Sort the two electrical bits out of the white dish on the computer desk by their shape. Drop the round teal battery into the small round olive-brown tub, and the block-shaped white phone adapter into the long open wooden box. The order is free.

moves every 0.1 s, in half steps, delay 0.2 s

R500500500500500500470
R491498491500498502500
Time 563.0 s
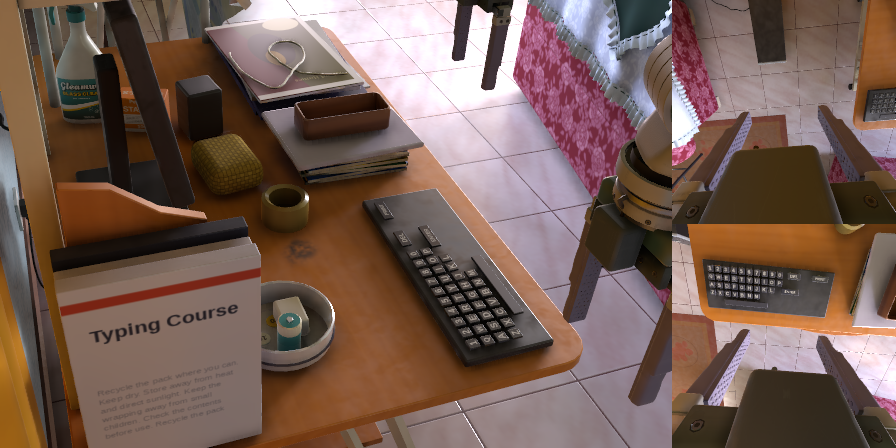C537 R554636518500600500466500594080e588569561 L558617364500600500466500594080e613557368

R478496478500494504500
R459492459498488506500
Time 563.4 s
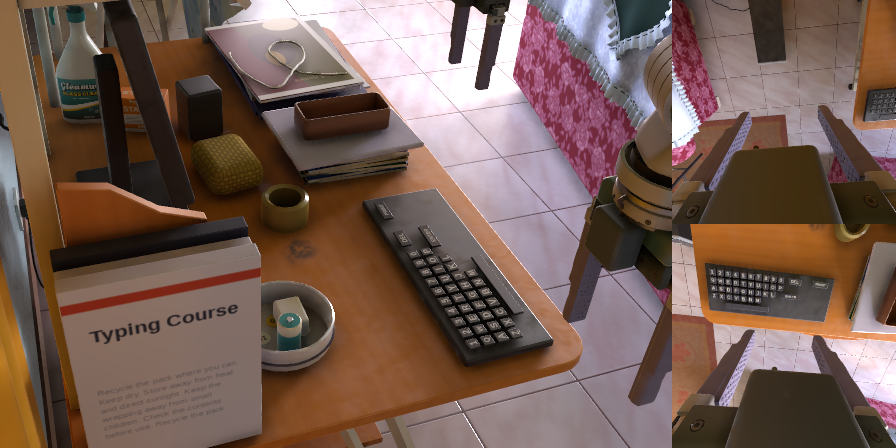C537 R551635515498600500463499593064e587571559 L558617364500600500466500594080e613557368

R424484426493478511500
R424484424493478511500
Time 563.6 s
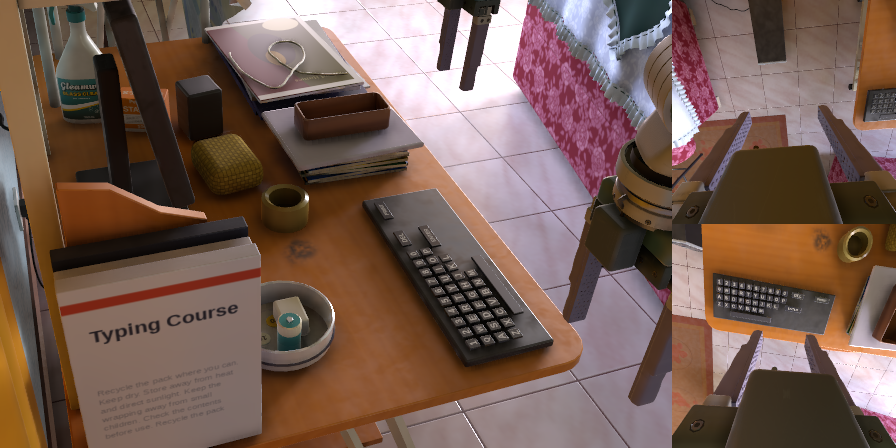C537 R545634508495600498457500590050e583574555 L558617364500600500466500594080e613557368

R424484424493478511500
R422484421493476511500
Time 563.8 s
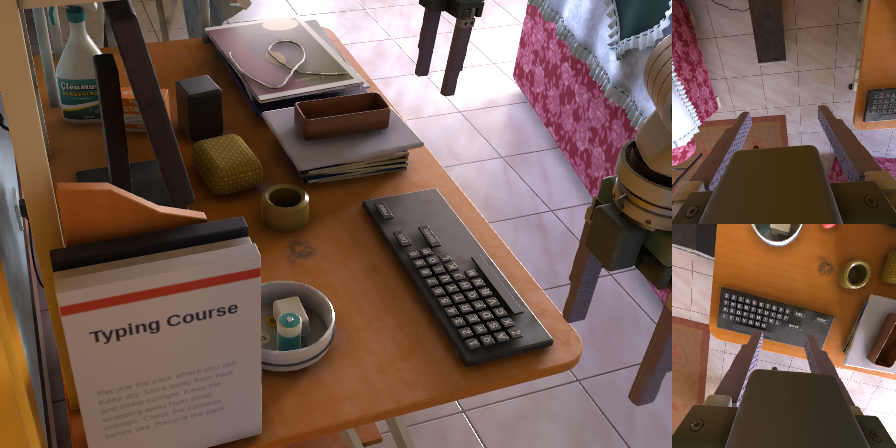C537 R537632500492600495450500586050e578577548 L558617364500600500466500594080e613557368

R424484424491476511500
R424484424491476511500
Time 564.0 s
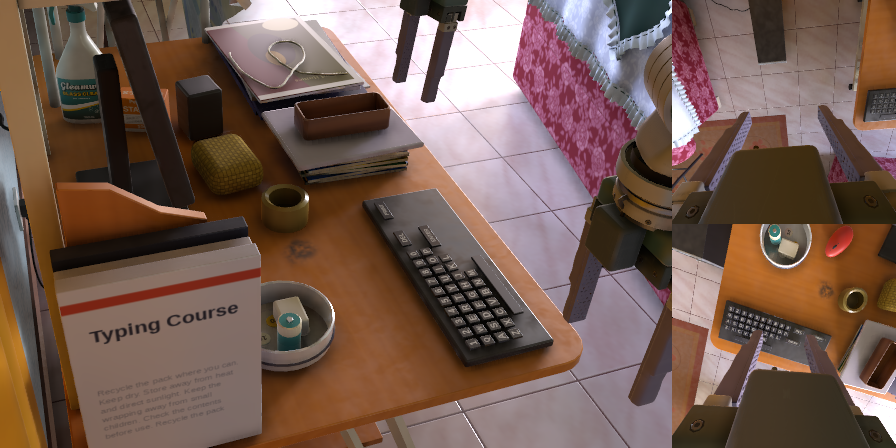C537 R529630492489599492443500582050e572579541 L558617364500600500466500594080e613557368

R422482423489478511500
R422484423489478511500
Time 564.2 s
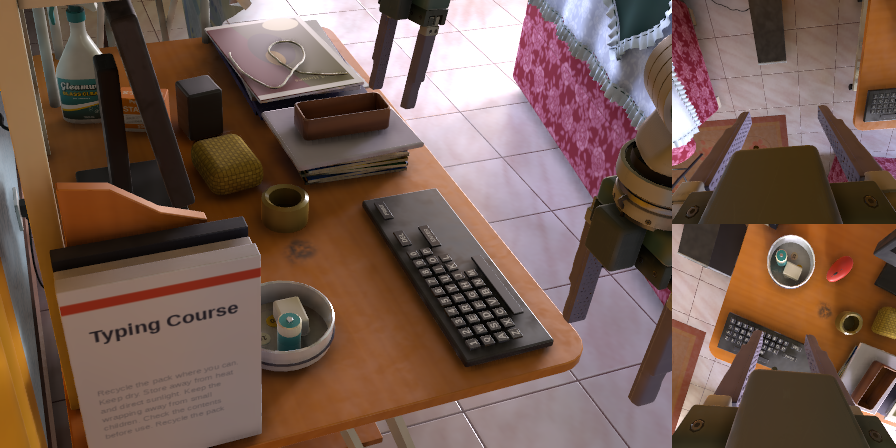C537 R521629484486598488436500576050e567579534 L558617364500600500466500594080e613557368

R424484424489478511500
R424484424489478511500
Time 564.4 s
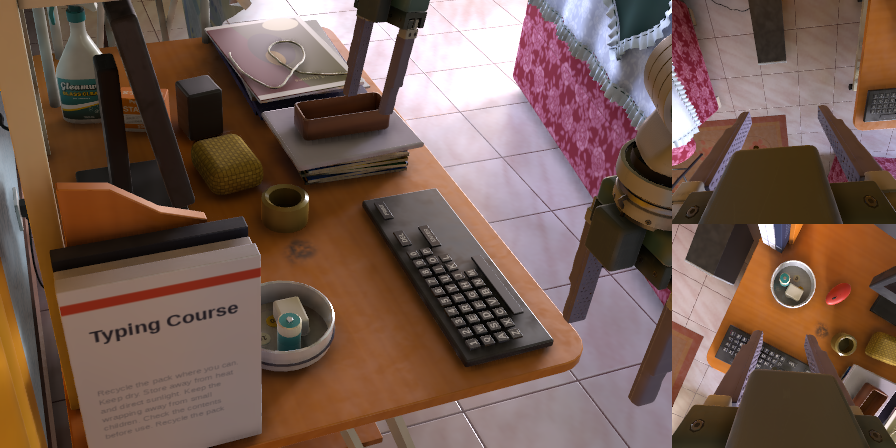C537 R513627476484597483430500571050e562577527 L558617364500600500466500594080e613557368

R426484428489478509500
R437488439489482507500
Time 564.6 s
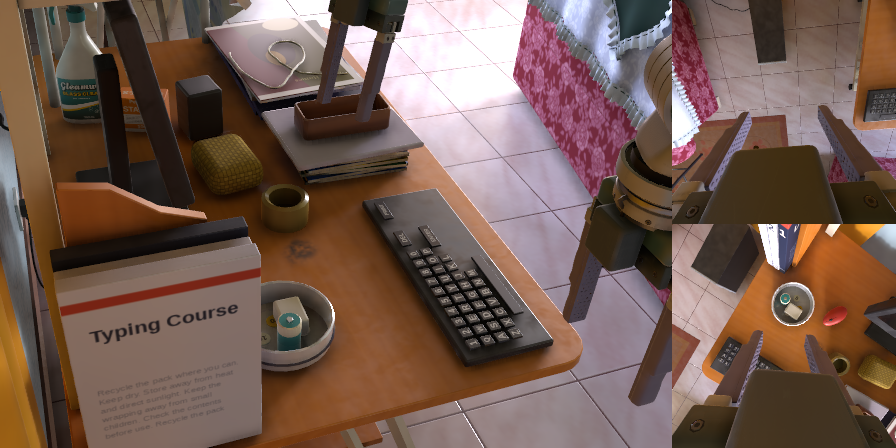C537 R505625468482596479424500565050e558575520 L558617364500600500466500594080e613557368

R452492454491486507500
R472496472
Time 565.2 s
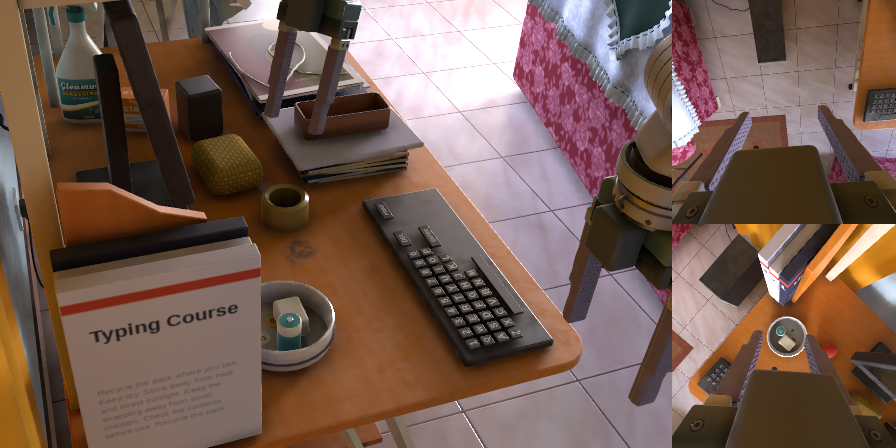C537 R493623456481594470416500554050e551564503 L558617364500600500466500594080e613557368

hold
R500502500
R500506500 L500506500
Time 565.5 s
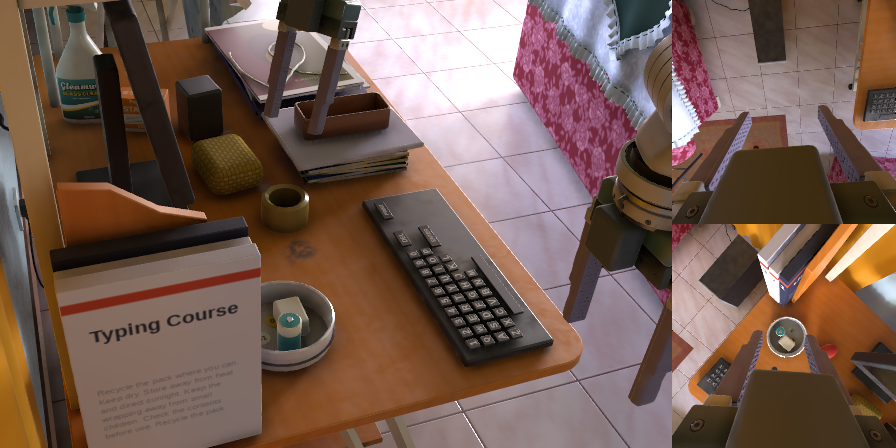C537 R493623456481593470416500554050e551564503 L558617364500600500466500594080e613557368

R500512500e500514502 L500514500e500514500
R500522500e500526502 L500522500e500524500
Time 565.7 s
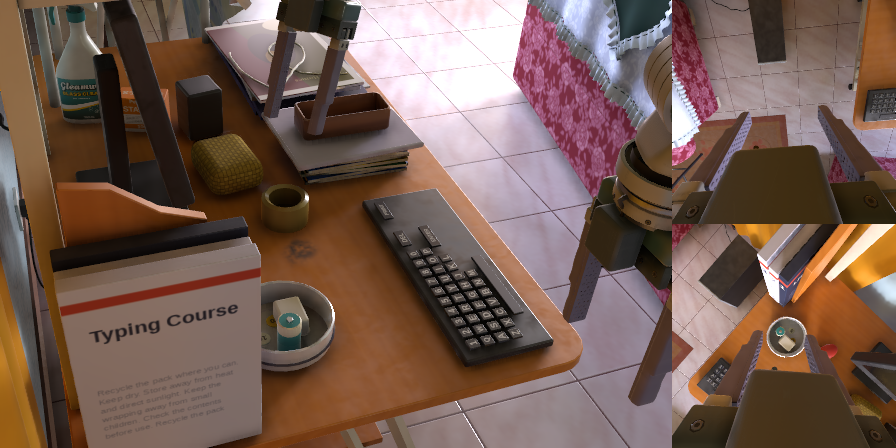C537 R492623456481593470416500555050e551564503 L558617364500600500466500594080e613557368

R500530500e500534502 L500530500e500532500
R500536498e500538500 L500536500e500538500
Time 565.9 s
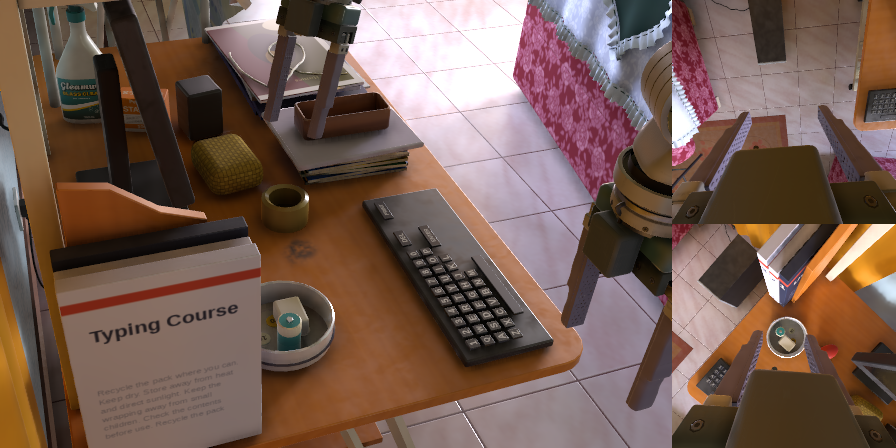C537 R493625456481593470416500555050e551565503 L558620364500600500466500594080e613558368

R500546500e502546500 L500546500e500546500
R500554500e502548498 L500552500e500548502
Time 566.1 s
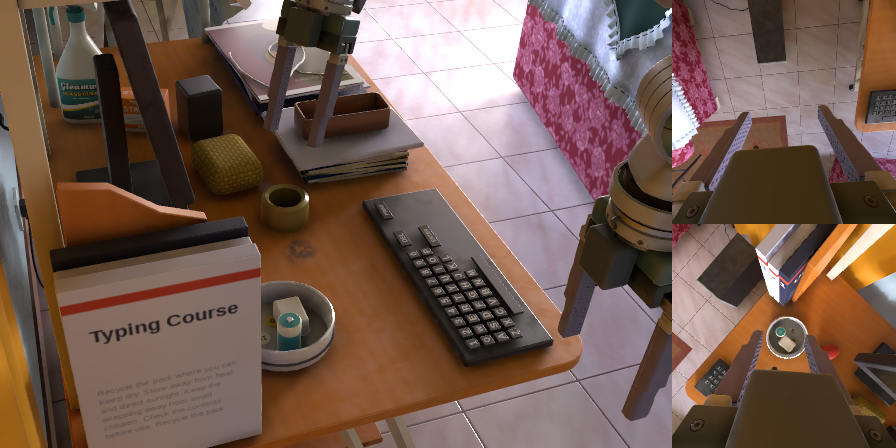C537 R492628456480593470416500555050e551569503 L558623364500600500466500594080e613561368

R500556500e502548498 L500556500e500548502
R500552500e502546498 L500554500e500548502
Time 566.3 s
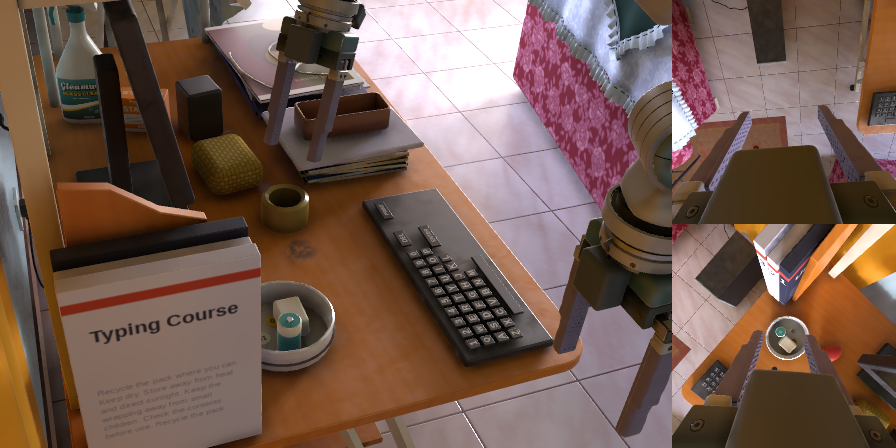C537 R493634456481593470416500555050e551574503 L558628364500600500466500594080e613566368

R500546500e500544500 L500546500e500546500
R500544500e500546502 L500544500e500546500
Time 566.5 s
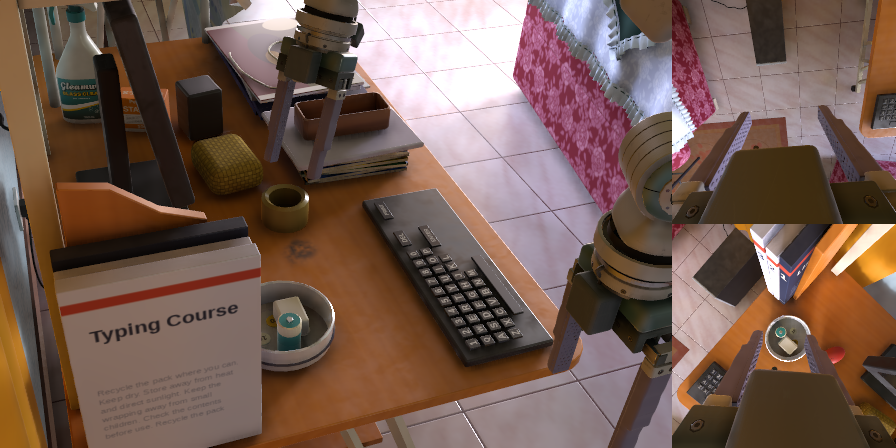C537 R493639456481593470416500555050e552578503 L558634364500600500466500594080e613571368

R500544500e500546502 L500544500e500546500
R500544500e500544500 L500544500e500544500
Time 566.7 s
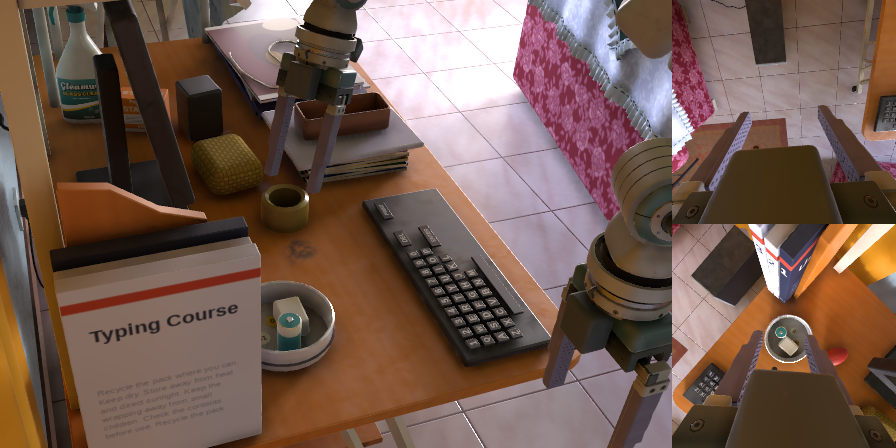C537 R493644456481593470416500555050e552583503 L558639364500600500466500594080e613576368

R500546500e500544500 L500546500e500544500
R500544500e500544500 L500544500e500544500
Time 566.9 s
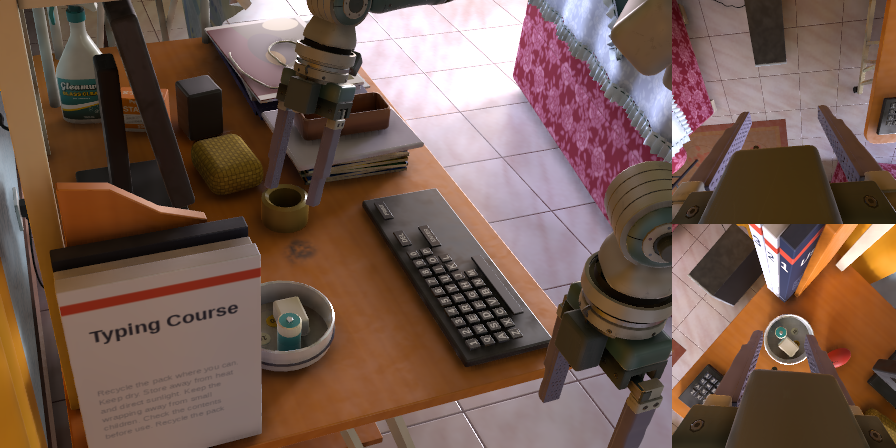C537 R493649456481593470416500555050e552588503 L558643364500600500466500594080e613581368

R500544500e500544500 L500544500e500544500
R498542500e500544500 L500542500e500544500
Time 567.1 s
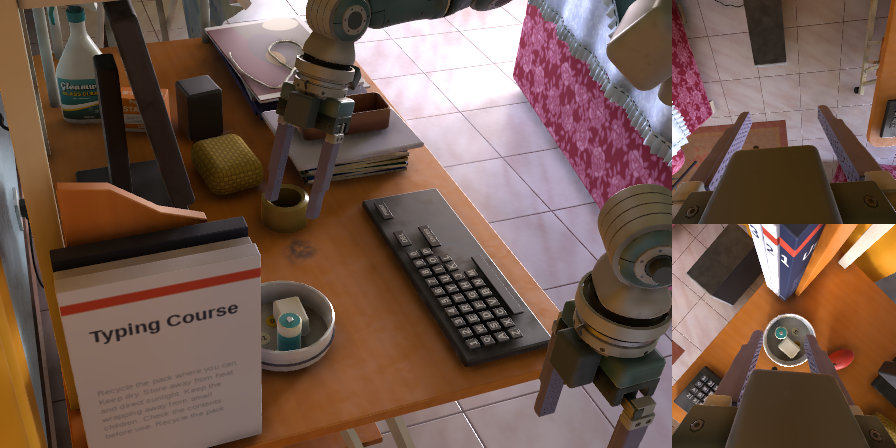C537 R493654456481593470416500555050e552593503 L558648364500600500466500594080e613586369

R500544500e500546500 L500544500e500544500
R500546500e500546500 L500544500e500546500
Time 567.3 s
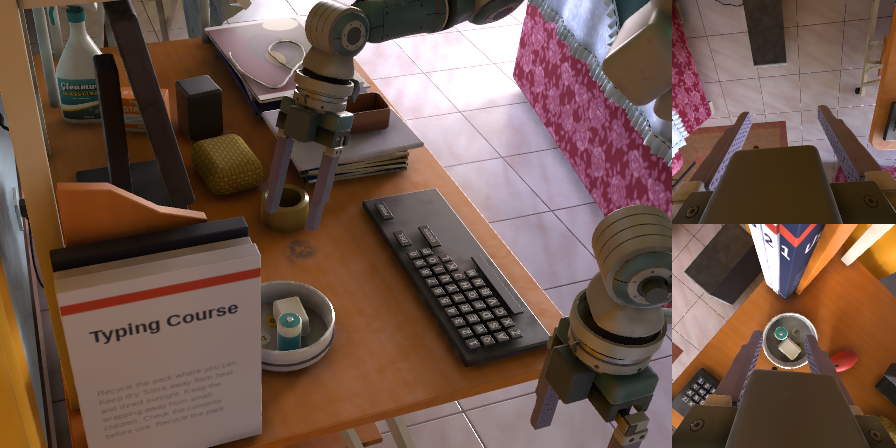C537 R493658456481593470416500555050e552597503 L558653364500600500466500594080e613590369

R500544500e500546500 L500544500e500544500
R500544500e500546500 L500544500e500544500
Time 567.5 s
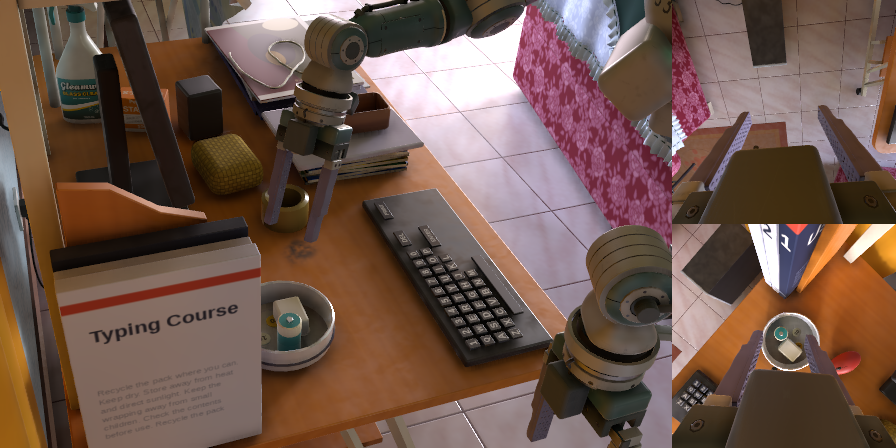C537 R493663456481593470416500555050e552602503 L558657364500600500466500594080e613595368

R500544500e500546500 L500544500e500544500
R500546500e500546502 L500544500e500546500
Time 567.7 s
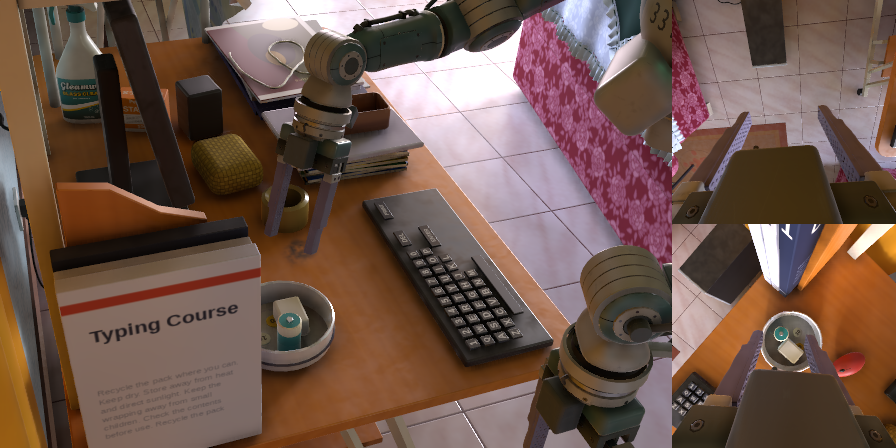C537 R493668456481593470416500555050e552607503 L558662364500600500466500594080e613600368

R500546500e500546500 L500546500e500546500
R498546500e500546500 L500548500e500546500
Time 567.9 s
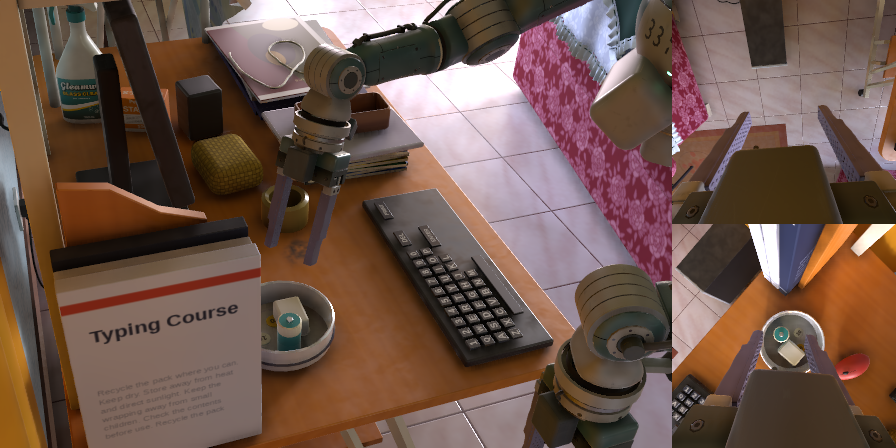C537 R493672456481593470416500555050e552611503 L558667364500600500466500594080e613604368

R500546500e500546500 L500548500e500546500
R500546500e500546500 L500546500e500546500
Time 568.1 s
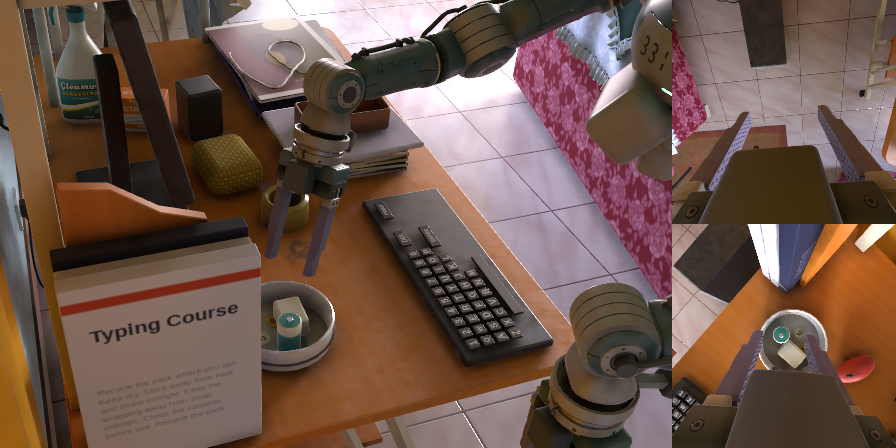C537 R493677456481593470416500555050e552616503 L558672364500600500466500594080e613609368

R500546500e500546502 L500544500e500546500
R500546500e500546500 L500544500e500546500
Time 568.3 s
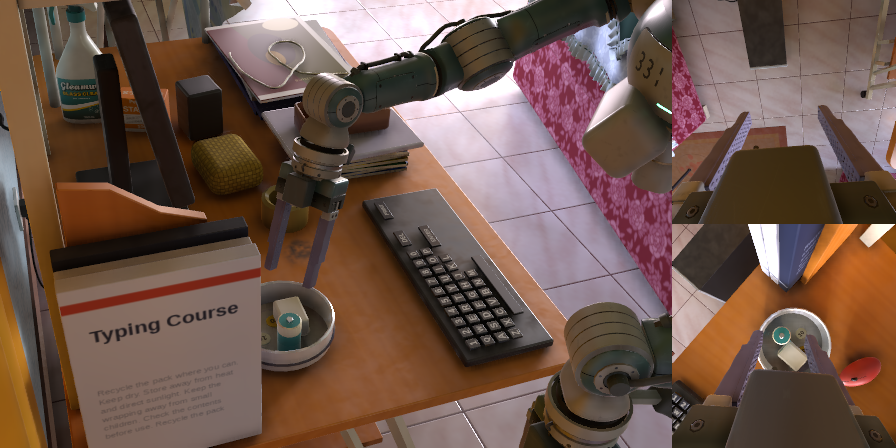C537 R493682456481593470416500555050e552621503 L558677364500600500466500594080e613614368

R500542500e500546502 L500544498e500546500
R500538500e500546502 L500538500e500544500
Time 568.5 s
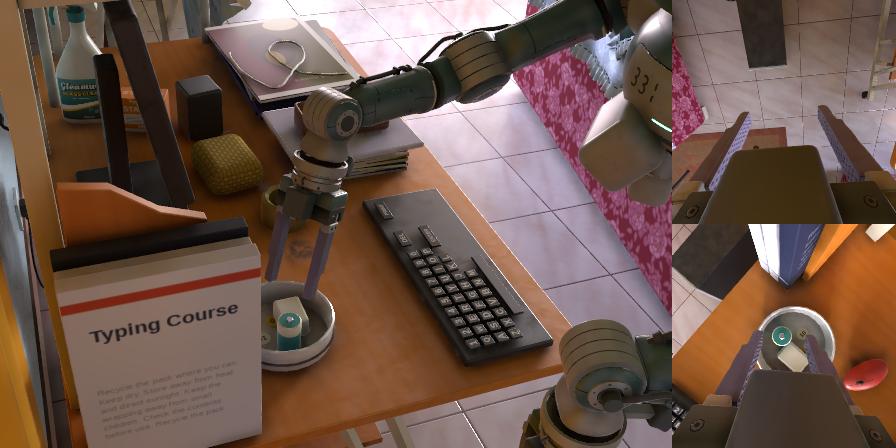C537 R493687456481593470416500555050e552626503 L558681364500600500466500594080e613619368

R500530500e500540504 L500530500e500538498
R500520500e500528502 L500520500e500524498
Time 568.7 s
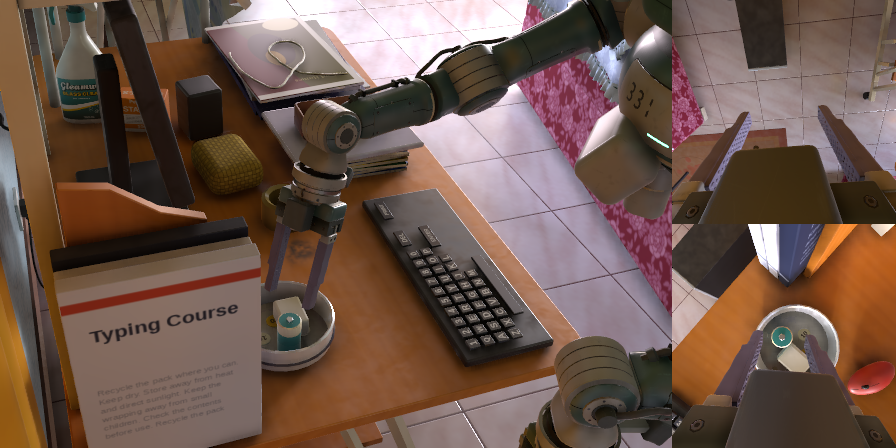C537 R493691456481593470416500555050e552631503 L558686364500600500466500594080e613623368

R500512500 L500512500e500512500
L500504500
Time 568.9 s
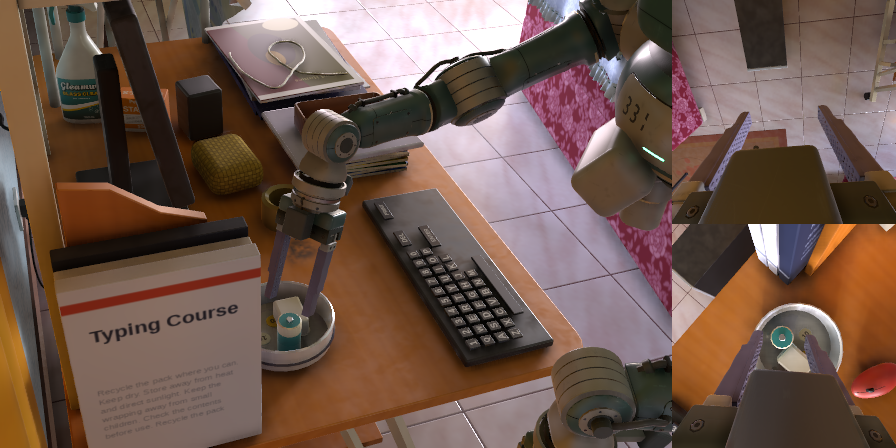C537 R493694456481593470416500555050e551635503 L558688364500600500466500594080e613628368

hold
hold
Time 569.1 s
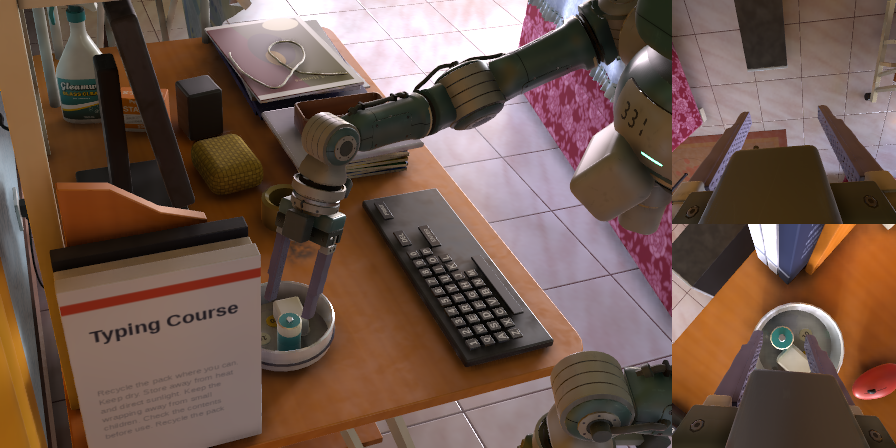C537 R492695456481593470416500555050e551637503 L558689364500600500466500594080e613629368

R502514500
R502528498
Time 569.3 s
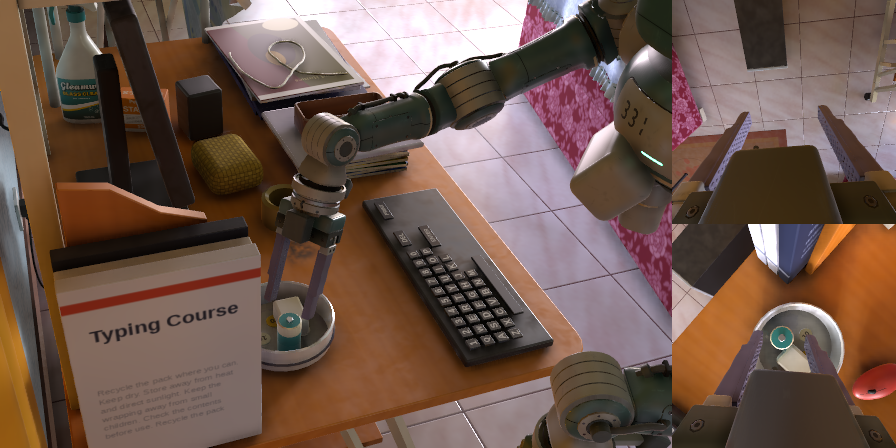C537 R493695456481593470416500555050e551636503 L558689364500600500466500594080e613629368

R502538498
R502536500
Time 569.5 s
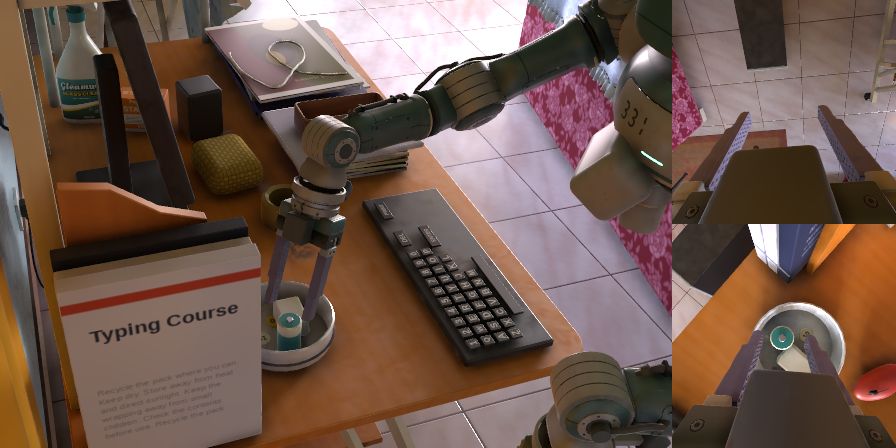C537 R493697456481593470416500555050e552637503 L558689364500600500466500594080e613629368

R502530500
R502522500
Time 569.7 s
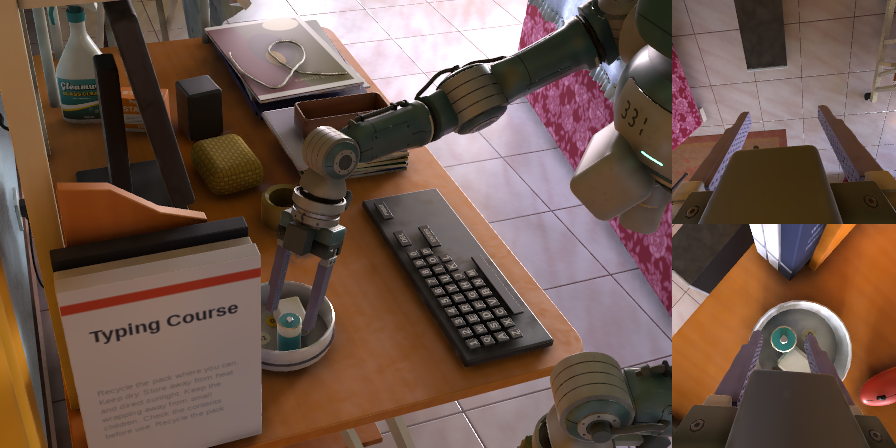C537 R493701456481593470416500555050e552637502 L558689364500600500466500594080e613629368

R500512500
hold
